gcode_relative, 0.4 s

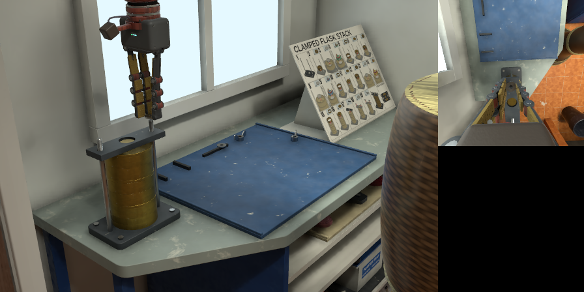R 623 242 242, 1 0 -100, -100 -8 -1, 23. Base. Camera -200 819 568, 68 -63 -38, -69 -73 -3

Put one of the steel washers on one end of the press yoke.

G91 G1 X-0.4 Y1.4 Z-15.5 A0.0 B0.0 C0.0 S0.0
